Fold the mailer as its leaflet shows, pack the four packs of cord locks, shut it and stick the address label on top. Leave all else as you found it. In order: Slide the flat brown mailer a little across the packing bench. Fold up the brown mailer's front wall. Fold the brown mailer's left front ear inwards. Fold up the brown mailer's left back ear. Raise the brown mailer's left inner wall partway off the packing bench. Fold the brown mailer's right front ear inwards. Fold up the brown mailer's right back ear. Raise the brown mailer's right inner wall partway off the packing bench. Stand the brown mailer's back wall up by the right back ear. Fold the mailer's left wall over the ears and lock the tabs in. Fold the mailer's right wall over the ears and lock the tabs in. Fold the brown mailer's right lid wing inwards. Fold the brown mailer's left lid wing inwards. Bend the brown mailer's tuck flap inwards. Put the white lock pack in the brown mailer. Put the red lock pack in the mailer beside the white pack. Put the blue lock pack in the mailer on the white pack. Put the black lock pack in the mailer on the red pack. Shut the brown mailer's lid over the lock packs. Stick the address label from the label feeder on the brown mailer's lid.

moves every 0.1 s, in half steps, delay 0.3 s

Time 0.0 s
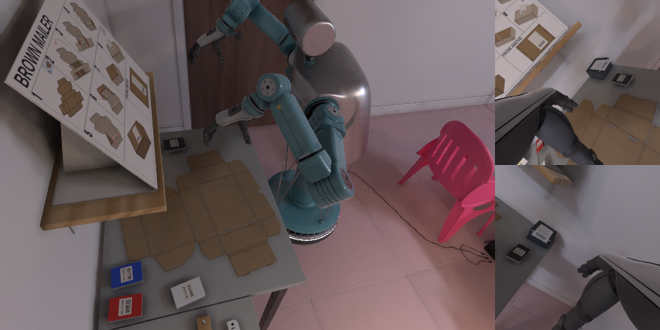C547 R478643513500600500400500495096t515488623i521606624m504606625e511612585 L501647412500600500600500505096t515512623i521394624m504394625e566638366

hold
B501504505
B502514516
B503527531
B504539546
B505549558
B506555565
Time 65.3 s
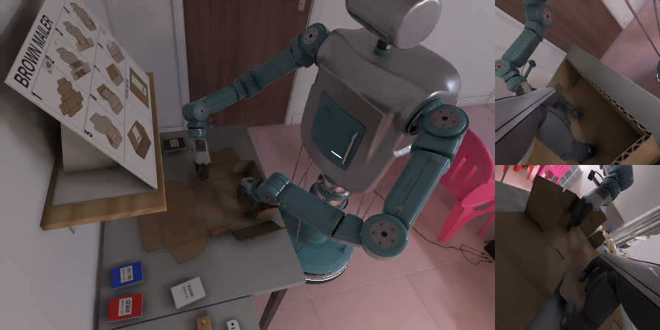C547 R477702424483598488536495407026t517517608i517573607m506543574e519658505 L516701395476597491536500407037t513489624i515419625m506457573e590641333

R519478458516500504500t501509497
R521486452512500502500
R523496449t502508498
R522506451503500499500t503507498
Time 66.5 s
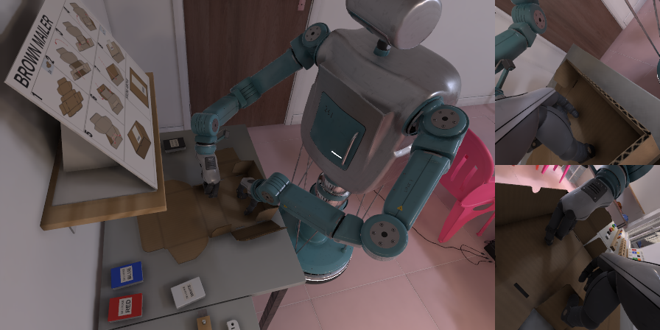C547 R485696403477597504536512408017t519526605i517573607m506543574e515655486 L516701394476597491536500407037t513489624i514419625m506457573e590641333

R501518492t498497501
R499508497
hold
Rt499499500
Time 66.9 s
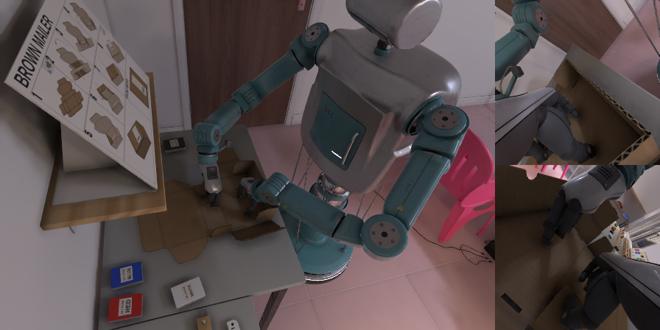C547 R487702399477597504536512408021t518522607i517573607m506543574e517656482 L516701394476597491536500407037t513489624i514419625m506457573e590641333

hold
hold
R498504499
hold
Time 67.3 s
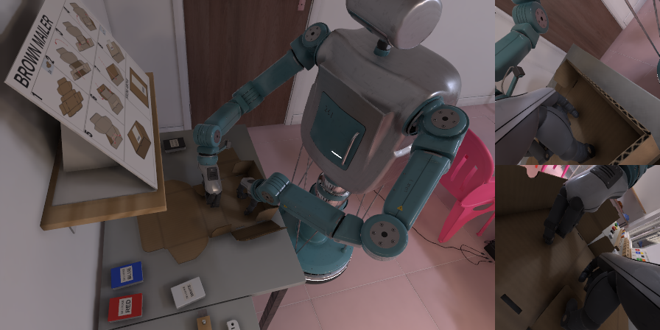C547 R487702399477597504536512408023t516521607i517573607m506543574e517657482 L516701394476597491536500407037t513489624i514419625m506457573e590641333

hold
hold
R492480510
R487458525498500499500t500501500
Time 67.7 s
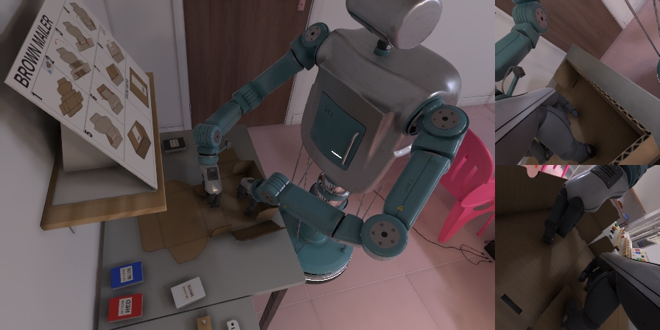C547 R487702399477597504536512408023t516520607i517573607m506543574e517657482 L516701394476597491536500407037t513489624i514419625m506457573e590641333

R481450542491500497500
R479454552484500492500
R476452560480500491500
R477452564478500490500
